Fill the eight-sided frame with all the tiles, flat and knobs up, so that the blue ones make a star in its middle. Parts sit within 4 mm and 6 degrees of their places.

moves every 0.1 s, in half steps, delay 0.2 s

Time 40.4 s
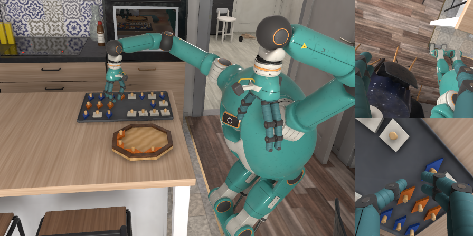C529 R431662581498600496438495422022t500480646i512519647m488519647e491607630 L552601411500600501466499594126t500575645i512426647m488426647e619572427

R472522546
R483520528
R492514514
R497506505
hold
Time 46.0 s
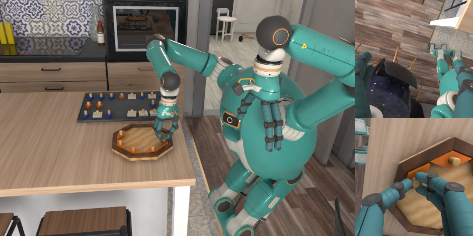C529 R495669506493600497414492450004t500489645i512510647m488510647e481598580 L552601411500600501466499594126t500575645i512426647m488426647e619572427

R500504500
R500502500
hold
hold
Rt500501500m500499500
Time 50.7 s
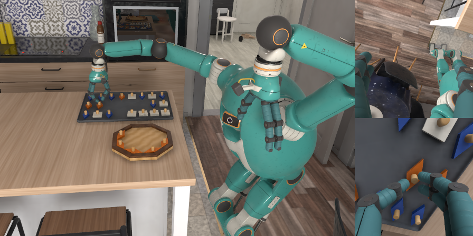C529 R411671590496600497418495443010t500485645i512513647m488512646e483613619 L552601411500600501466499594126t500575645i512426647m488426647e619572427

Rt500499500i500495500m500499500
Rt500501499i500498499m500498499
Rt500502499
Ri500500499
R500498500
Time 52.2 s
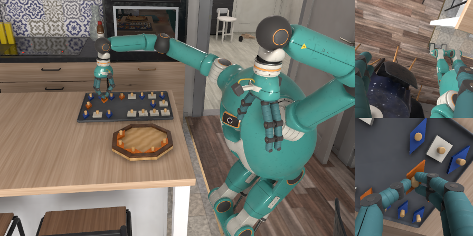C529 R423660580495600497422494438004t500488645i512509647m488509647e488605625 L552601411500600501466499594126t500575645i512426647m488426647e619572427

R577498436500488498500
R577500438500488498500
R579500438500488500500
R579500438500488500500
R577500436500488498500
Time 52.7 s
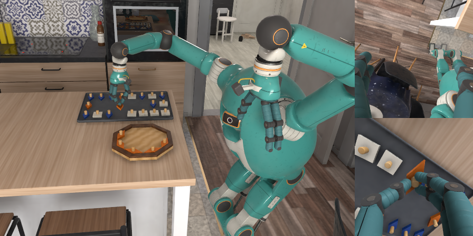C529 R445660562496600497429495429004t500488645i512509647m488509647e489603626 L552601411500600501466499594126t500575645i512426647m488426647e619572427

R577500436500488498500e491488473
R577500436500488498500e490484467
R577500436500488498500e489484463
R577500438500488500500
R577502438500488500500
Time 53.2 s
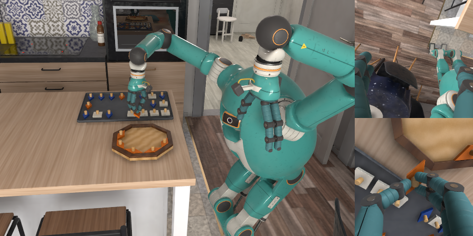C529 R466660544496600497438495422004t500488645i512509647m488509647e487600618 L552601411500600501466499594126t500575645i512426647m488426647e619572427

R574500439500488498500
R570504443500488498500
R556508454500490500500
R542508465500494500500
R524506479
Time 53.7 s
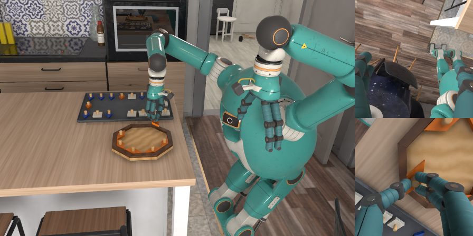C529 R487661528497600497447496415004t500488645i512509647m488509647e483598603 L552601410500600501466499594126t500575645i512426647m488426647e619572427

R510504490498498498500
R504502497
hold
hold
R498508500e502496498
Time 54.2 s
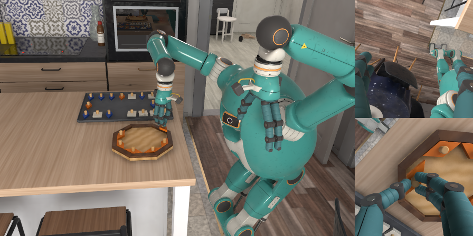C529 R492662524498600496449495414004t500488645i512509647m488509647e482598600 L552601411500600501466499594126t500575645i512426647m488426647e619572427

R498516500498500502500
R500520498
R498522500
R498520500
R500518500
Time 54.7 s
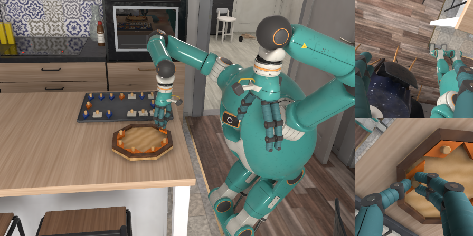C529 R491666524497600495449494414004t500488645i512509647m488509647e482599600 L552601411500600501466499594126t500575645i512426647m488426647e619572427

R504512501498500502500
R505508503
R502508502500500500500
R502508500
R500504500
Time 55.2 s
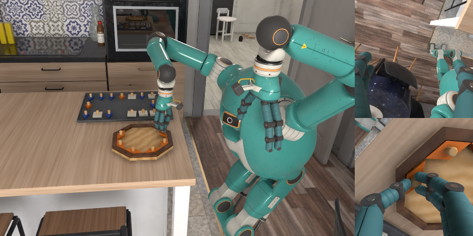C529 R492669524496600494450493414004t500488645i512509647m488509647e481600600 L552601411500600501466499594126t500575645i512426647m488426647e619572427

hold
hold
R500502500m500499500
Rt500501500
Rt500499500i500501500m500501500
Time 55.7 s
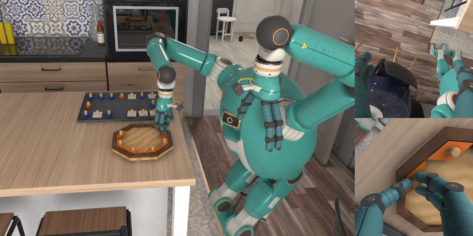C529 R492670524496600495450493414004t500488645i512509647m488509647e481601600 L552601411500600501466499594126t500575645i512426647m488426647e619572427

R500500500t500498500i500503500m500502500
R500488500t500496500i500504500m500504500
R500476500t500495500i500505500m500505500
R498464502t500494500i500507500m500509500
R496460509t500496500i500506500m500507500
R481468530
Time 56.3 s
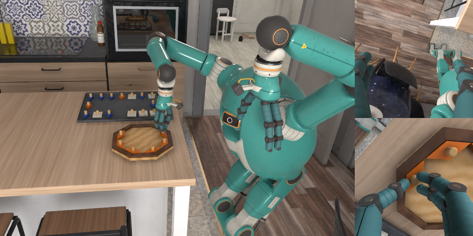C529 R492667524496600495450493414013t500483645i512514647m488513647e482599601 L552601411500600501466499594126t500575645i512426647m488426647e619572427

R468482553
R455494572500498500500e521506575
R448500586502496500500e529506584
R444500590
R442500591500498500500
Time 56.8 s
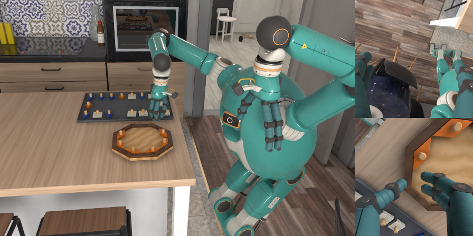C529 R484661537496600494450493413021t500480645i512519647m488519647e487599618 L552601411500600501466499594126t500575645i512426647m488426647e619572427

R442500591500498500500
R442500591
R444500590502498500500
R444500590
R442500589500498500500
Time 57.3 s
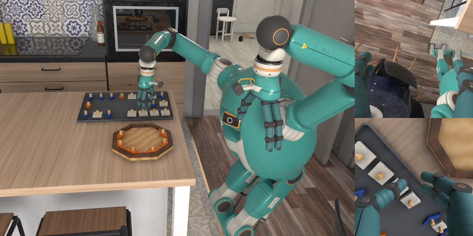C529 R468661563497600495452494412022t500480645i512519647m488519647e497603638 L552601411500600501466499594126t500575645i512426647m488426647e619572427

R442500589500498500500
R442500591502498500500e527498525
R442500591502498502500
R444500588500496502500
R444502590
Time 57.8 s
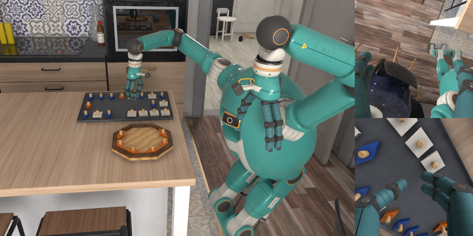C529 R452661588498600495454494412022t500480645i512519647m488519647e506605646 L552601411500600501466499594126t500575645i512426647m488426647e619572427

R446506586
R448510579502498500500
R458516565
R469522549
R481520528
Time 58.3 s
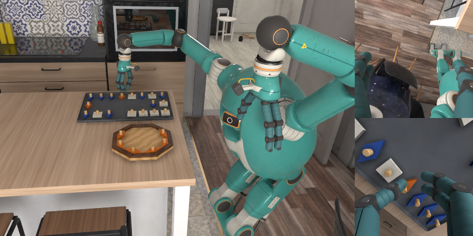C529 R437663612498600495456495411022t500480645i512519647m488519647e506607647 L552601411500600501466499594126t500575645i512426647m488426647e619572427

R492514512
R497506505
hold
R500500500
hold
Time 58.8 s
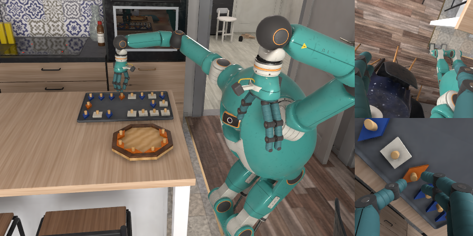C529 R434666618498600496456495410022t500480645i512519647m488519647e505608647 L552601411500600501466499594126t500575645i512426647m488426647e619572427

R500502500t500504500i500496500m500495500
R500510500t500505500i500495500m500494500
R502520500i500495500m500494500
R502524500t500505500i500495500m500494500
R500522500t500505500i500495500m500494500
R500516500t500505500i500495500m500494500
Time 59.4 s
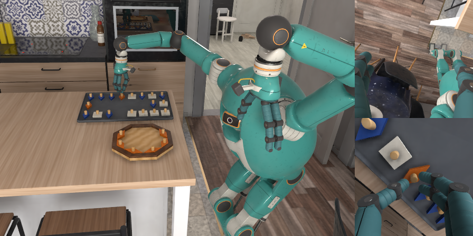C529 R434669617498600496456495410012t500485645i512514647m488513647e505609647 L552601411500600501466499594126t500575645i512426647m488426647e619572427

R500510498t500505500i500495500m500494500
Rt500499500i500495500m500499499
Rt500502499i500498499m500498499
hold
Ri500500499
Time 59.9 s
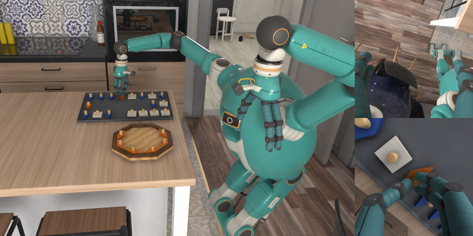C529 R434673617498600496456495410004t500488646i512509647m488508647e505609647 L552601410500600501466499594126t500575645i512426647m488426647e619572427

R500498500
R500484500
R500468500
R504452497500498500500
R506448491500494500500
R515460471500486500500
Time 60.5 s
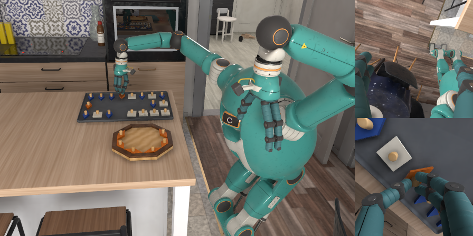C529 R434668617498600496456495410004t500488646i512510647m488508647e505608647 L552601411500600501466499594126t500575645i512426647m488426647e619572427

R525478450500478500500
R534490434500472500500
R540498425500468500500e499488494
R541500421500466500500
R541500419500466500500
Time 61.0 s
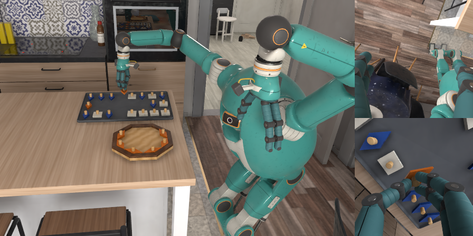C529 R441660605498600495474495404004t500488646i512510647m488508647e505606647 L552601411500600501466499594126t500575645i512426647m488426647e619572427

R541500419500466500500
R541500421498466498500
R541500421498466498500
R541502421500466500500
R540500421500466500500
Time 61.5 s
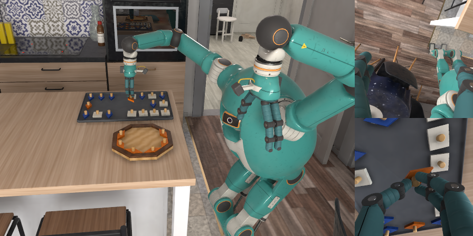C529 R452660582500600495506495400004t500488646i512510647m488508647e501605642 L552601411500600501466499594126t500575645i512426647m488426647e619572427

R540500421500466500500e472488461
R541500421500466500500
R541498421500466500500
R541500419498466498500
R541502421498466498500
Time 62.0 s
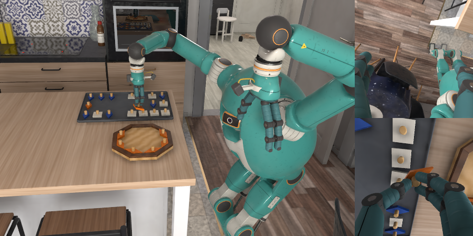C529 R464660560501600496539496408004t500488646i512510647m488508647e492603630 L552601411500600501466499594126t500575645i512426647m488426647e619572427

R540502425500468500500
R535502430500470500500e474494442
R529506441500476500500e480496451
R522508457498482500500e487498464
R513508475498488500500
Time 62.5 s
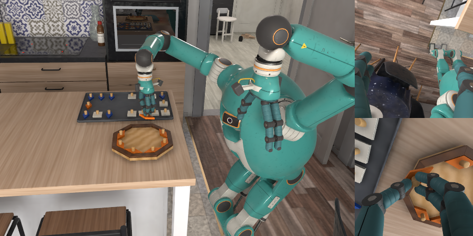C529 R474661539503600496565495424004t500489646i512510647m488508647e484602615 L552601410500600501466500594126t500575645i512426647m488426647e619572427

R506504489
R501504496
hold
hold
hold
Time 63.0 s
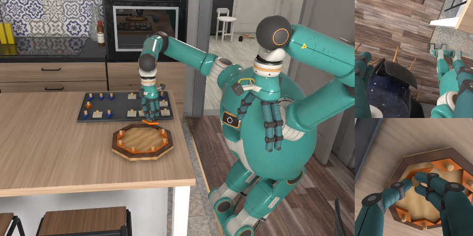C529 R477662534503600496570495429004t500489646i512510647m488508647e483602612 L552601411500600501466499594126t500575645i512426647m488426647e619572427

R500506502500498498500
R498512502498496498500
R498518502498496498500
R500518502
R500518500
R500516500t500503499i500498499
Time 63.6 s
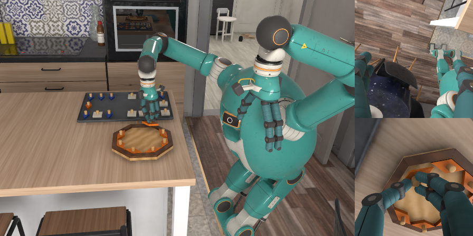C529 R477665535504600494571493430004t500489646i512510647m488508647e483604612 L552601411500600501466499594126t500575645i512426647m488426647e619572427

R501514504
R501510506
R501506504
R500506502
hold
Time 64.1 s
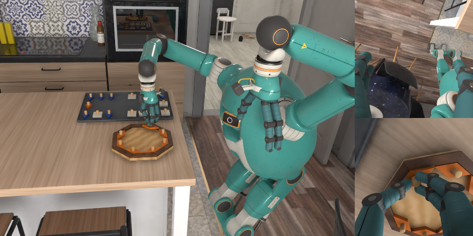C529 R477669535504600494571493430003t500489646i512510647m488508647e483606613 L552601411500600501466499594126t500575645i512426647m488426647e619572427

R500504502
hold
hold
R500498500
R500494500
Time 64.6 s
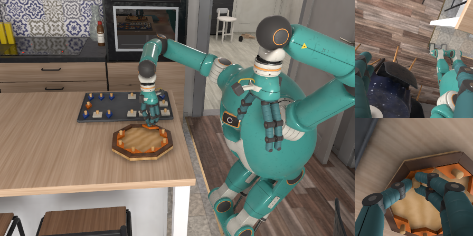C529 R477669535504600494571493430003t500489645i512510646m488508647e483606613 L552601410500600501466499594126t500575645i512426647m488426647e619572427

R500486500
R500480500
R500482500
R500488500
R500494500
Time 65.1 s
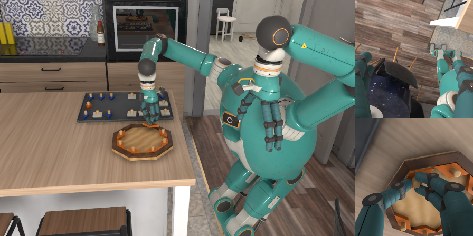C529 R477666535504600495571493430003t500489645i512510646m488508647e483605613 L552601411500600501466499594126t500575645i512426647m488426647e619572427

hold
hold
R500502498
R499506496500502500500
R497510496
R497510496500502500500
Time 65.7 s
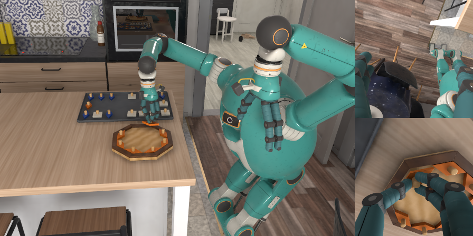C529 R477665535504600494571493430003t500489645i512510646m488508647e483605613 L552601411500600501466499594126t500575645i512426647m488426647e619572427

R500512498
R502514500
R502514502
R501510504
R501508504
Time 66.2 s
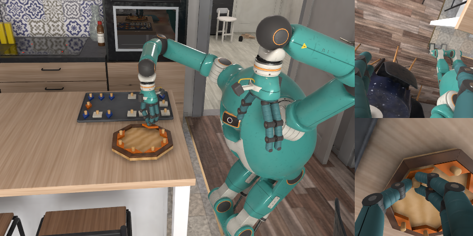C529 R477669535504600494570493429003t500489645i512510646m488508647e482606613 L552601411500600501466499594126t500575645i512426647m488426647e619572427

R500506502
hold
hold
hold
R500498500
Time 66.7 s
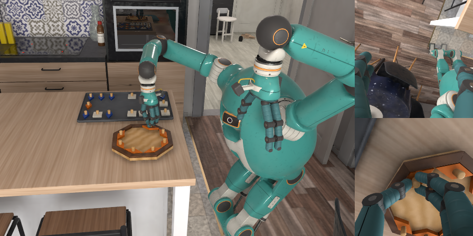C529 R477670535504600494570493429003t500489645i512510646m488508647e482607613 L552601410500600501466499594126t500575645i512426647m488426647e619572427

R500492500
R500486500
R500482500
R500484500e504486501
R500488500
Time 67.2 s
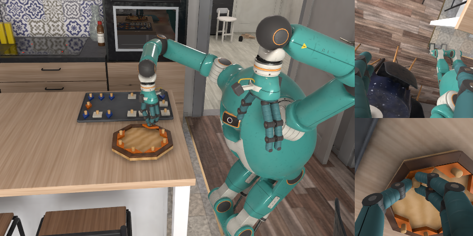C529 R477668535504600494570493429003t500489645i512510646m488508647e483606613 L552601411500600501466499594126t500575645i512426647m488426647e619572427

R500492500
hold
hold
hold
R499506496
R497514494
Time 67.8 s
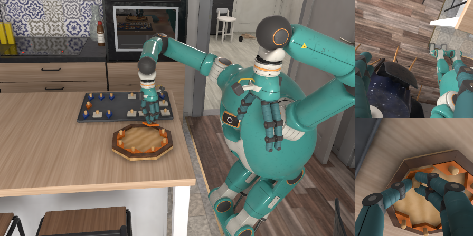C529 R477666535504600494570493429003t500489645i512510646m488508647e483604613 L552601411500600501466499594126t500575645i512426647m488426647e619572427

R497516496
R500512498500502500500
R502508502
R503508506
R501508504
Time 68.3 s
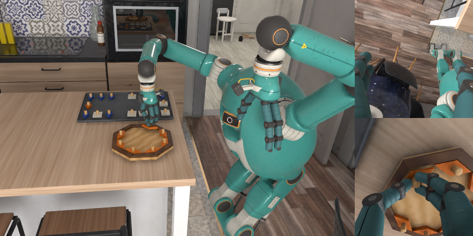C529 R477669535504600494570493429003t500489645i512510646m488508647e482606612 L552601411500600501466499594126t500575645i512426647m488426647e619572427

R500508502
hold
hold
hold
Rt500501500i500499500m500499500
